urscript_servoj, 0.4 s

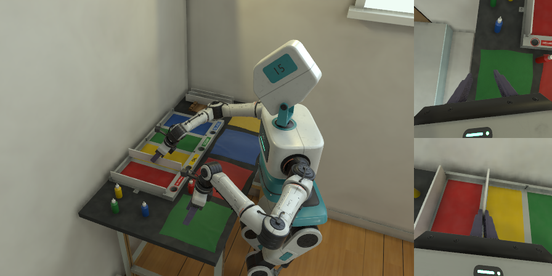R joints 73 27 -73 85 40 -91 77, 646 -194 875, 52 -25 -82, -42 -91 1, 5. L joints 100 62 -87 119 -95 84 -134, 474 254 959, 34 -6 -94, -18 -98 0, 64. Torso joints 304. Base. Camera 454 1217 2058, -4 -80 -60, -100 5 1
servoj([1.2758, 0.4636, -1.2659, 1.4798, 0.6917, -1.5888, 1.3426]) # right
rq_move(244) # right
servoj([1.7511, 1.0899, -1.5269, 2.0696, -1.6537, 1.4709, -2.3328]) # left
rq_move(127) # left
set_torso([0.304])
set_base([0.000, 0.000, 0.0000])

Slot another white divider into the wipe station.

servoj([1.2727, 0.4645, -1.2880, 1.4720, 0.6916, -1.5663, 1.3550]) # right
rq_move(254) # right
servoj([1.7499, 1.0894, -1.5277, 2.0689, -1.6549, 1.4697, -2.3329]) # left
set_base([0.000, 0.000, 0.0001])
